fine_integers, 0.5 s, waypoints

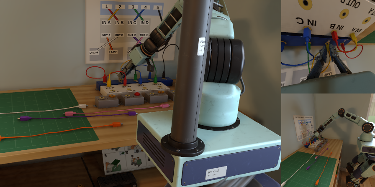R 784 -39 68, 59 34 -73, -50 87 0, 12. Base. Camera -597 453 501, 87 -37 -34, -37 -93 6
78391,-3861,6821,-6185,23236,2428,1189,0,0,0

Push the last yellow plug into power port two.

78476,-3887,5049,-6178,23270,2429,612,9,0,0
